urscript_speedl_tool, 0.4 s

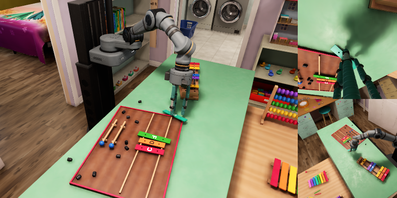R 142 631 792, -6 96 -27, 72 23 66, 47. Base. Camera 665, 1 58 81, 100 -2 0

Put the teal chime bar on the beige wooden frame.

speedl(in_tool([0.000, 0.003, 0.023, 0.00, 0.00, 0.00]), a=5)
rq_move(162)
set_base([0.000, 0.000, 0.000])
